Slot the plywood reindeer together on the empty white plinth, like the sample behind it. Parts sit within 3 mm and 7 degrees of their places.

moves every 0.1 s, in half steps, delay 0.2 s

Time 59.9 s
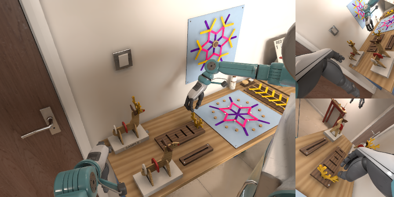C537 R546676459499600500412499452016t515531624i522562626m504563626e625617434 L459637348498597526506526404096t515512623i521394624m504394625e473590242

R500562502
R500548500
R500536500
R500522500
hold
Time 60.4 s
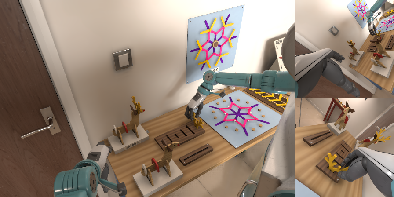C537 R547693460500600500412499452016t515531624i522562626m504563626e618624431 L459637348498597526506526404096t515512623i521394624m504394625e473590242

R500502500
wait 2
Rt500503500i500496500m500496500
Rt500505500i500494500m500494500
Rt500505500i500494500m500494500
Rt500505500i500493499m500494499
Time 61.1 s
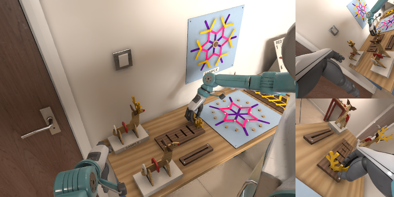C537 R547695460500600500412500453014t515532624i522561626m504561626e617625430 L459637348498597526506526404096t515512623i521394624m504394625e473590242

Rt500505500i500493499m500494499
Rt500503500m500494500
Rt500504498i499498499m500499499
Rt501509496i499497498m500499498
R500500500t501511496i499496498
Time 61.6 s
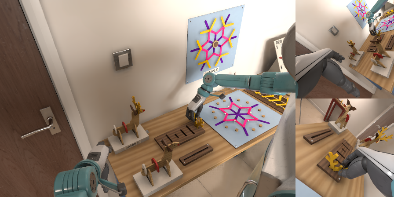C537 R547694460500600500412500453003t515536625i522553626m504554626e617625430 L459637348498597526506526404096t515512623i521394624m504394625e473590242

R500488500i499494498m500497499
R498472498
R496454494e523478514
R491440485
R478430464
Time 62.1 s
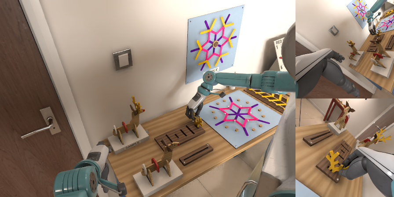C537 R547689460500600500412500453002t515538624i521554626m504554626e620623432 L459637348498597526506526404096t515512623i521394624m504394625e473590242

R466426445
R459432431
R455440427
R451448422498500502500
R450452420
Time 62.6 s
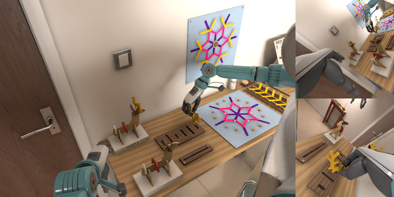C537 R540673448500600500412500453002t515538624i521554626m504554626e624618434 L459637348498597526506526404096t515512623i521394624m504394625e473590242

R450454416
R450454416
R448456418498500502500
R448456420
R450454418
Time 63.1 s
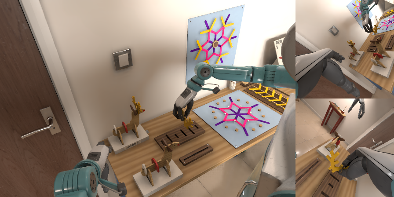C537 R526660426499600500412499453002t515538624i521554626m504554626e618619434 L459637348498597526506526404096t515512623i521394624m504394625e473590242

R452454418
R453460423498500502500
R457466431
R466478445t500508497
R475490458
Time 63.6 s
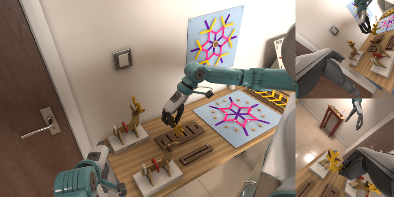C537 R513649404498600499412498453002t515538624i521554626m504554626e601621432 L459637348498597526506526404096t515512623i521394624m504394625e473590242

R486506475
R493516487
hold
R500506500
hold
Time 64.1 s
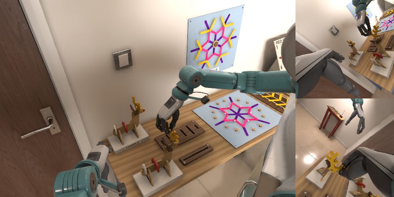C537 R509649397498600499412498453002t515537624i521554626m504554626e596622430 L459637348498597526506526404096t515512623i521394624m504394625e473590242

hold
hold
R500502500496498506500
R500504500491496511500
R502508502
R500510500
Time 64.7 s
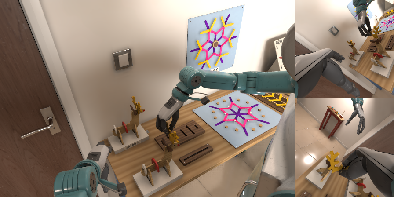C537 R509650397496600497412496452002t515537624i521554626m504554626e597623429 L459637348498597526506526404096t515512623i521394624m504394625e473590242

R498510498
R500510498
R502512500
R500514502
R500518502
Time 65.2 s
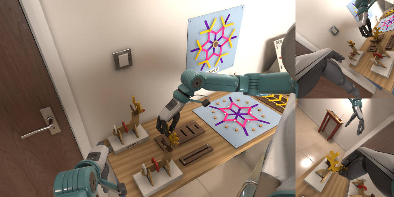C537 R509652397493600494413491451002t515537624i521554626m504554626e599625429 L459637348498597526506526404096t515512623i521394624m504394625e473590242

R500520500
R500520500
R500518500
hold
hold
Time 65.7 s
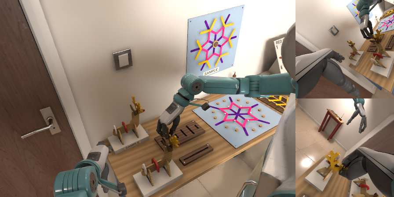C537 R509656397493600495413491451002t515537624i521554626m504554626e600626428 L459637348498597526506526404096t515512623i521394624m504394625e473590242

hold
hold
Rt500505499i500496499m500498499
Rt500501500i500499500m500499500
Rt500499500i500501500m500501500
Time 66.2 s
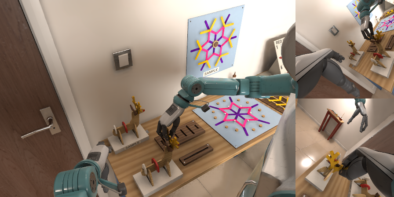C537 R509658397493600495413491451002t515537624i521554626m504554626e600627428 L459637348498597526506526404096t515512623i521394624m504394625e473590242

Rt500499500i500502500m500502500
Rt500498500i500502500m500503500
Rt500498500i500503500m500503500
Rt500495500i500507500m500507500
Rt500497500i500506500m500505500
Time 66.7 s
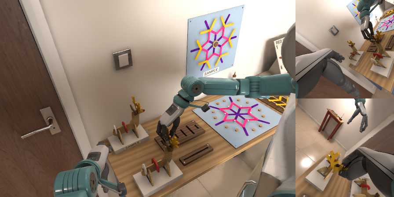C537 R509658397493600495413491451006t515535624i521556626m504556626e600627428 L459637348498597526506526404096t515512623i521394624m504394625e473590242

hold
hold
R500496500
R500484500
R500466500t501500500e495482512
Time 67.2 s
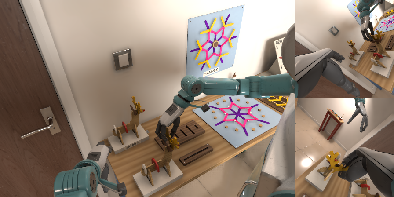C537 R509658397493600495413491451016t514532624i521563626m504562626e600627428 L459637348498597526506526404096t515512623i521394624m504394625e473590242

R500446500
R502434500
R506434502
R517440509
R540450523
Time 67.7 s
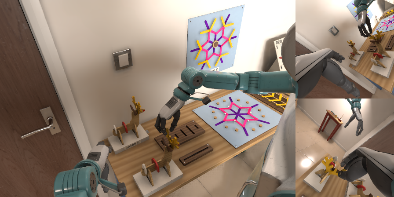C537 R509646397493600495413491451016t515532624i521563626m504562626e598621431 L459637348498597526506526404096t515512623i521394624m504394625e473590242

R562460534
R579472542
R585484544
R577494542
R562504532
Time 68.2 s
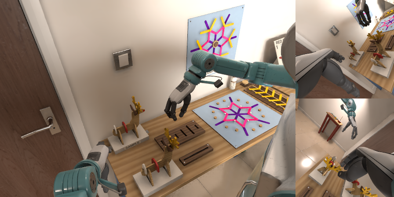C537 R521635404493600495413491452016t515532624i521563626m504562626e609616436 L459637348498597526506526404096t515512623i521394624m504394625e473590242

R539512521
R521516512
hold
hold
hold
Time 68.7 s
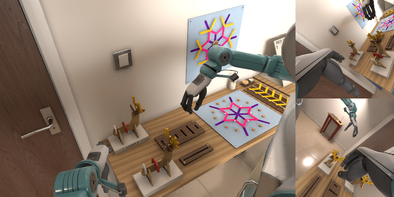C537 R535636411493600495413491451016t515532624i521563626m504562626e626611437 L459637348498597526506526404096t515512623i521394624m504394625e473590242

hold
hold
hold
hold
hold
